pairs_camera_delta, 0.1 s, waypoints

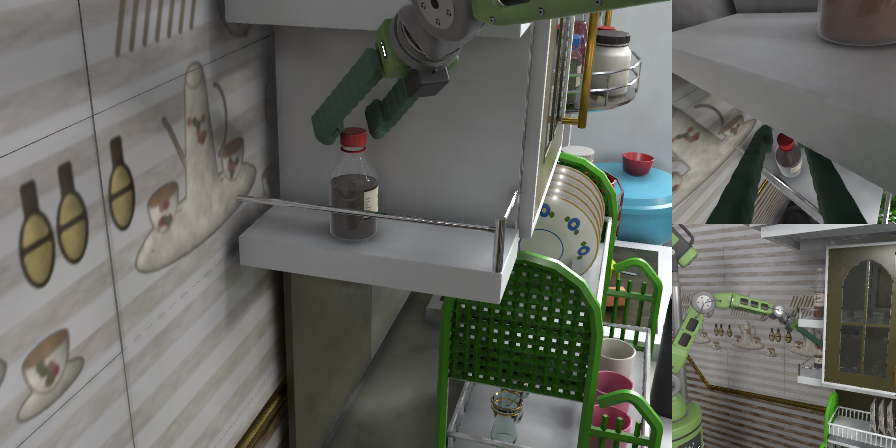R 21 -123 1008, -28 25 93, 93 -15 33, 43. Camera 432, -1 -92 -39

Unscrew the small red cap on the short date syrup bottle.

position x=-1 y=+0 z=+0 rotation rx=+0.1 ry=+6.2 rz=+2.7 grip=+2
